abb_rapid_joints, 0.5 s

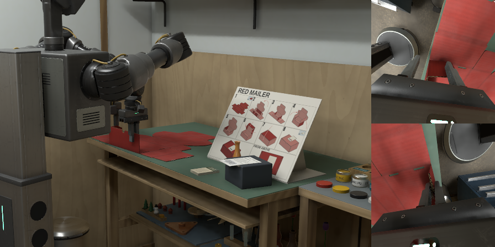R joints 105 -5 -109 100 -68 11 116, 441 27 55, 1 0 -100, -98 20 -1, 10. L joints 109 28 -120 114 -64 7 72, 482 218 55, 0 0 -100, 98 -18 0, 64. Torso joints 711. Base. Camera -1099 -1497 530, 76 62 -19, 63 -77 0
T_ROB_R: MoveAbsJ [104.6,-5.3,-109.1,99.9,-67.6,10.6,116.2], vmax, fine, tool0;
T_ROB_R: g_MoveTo 9.5;
T_ROB_L: MoveAbsJ [109.4,28.5,-120.4,113.8,-64.5,7.5,71.8], vmax, fine, tool0;
T_ROB_L: g_MoveTo 63.8;
Set_torso [711.0];
Set_base [0.0,0.0,0.0];

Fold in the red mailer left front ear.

T_ROB_R: MoveAbsJ [104.6,-5.4,-109.1,99.7,-67.5,10.9,115.5], vmax, fine, tool0;
T_ROB_R: g_MoveTo 0.0;
T_ROB_L: MoveAbsJ [108.7,20.7,-118.1,114.6,-63.8,7.3,80.6], vmax, fine, tool0;
T_ROB_L: g_MoveTo 63.9;
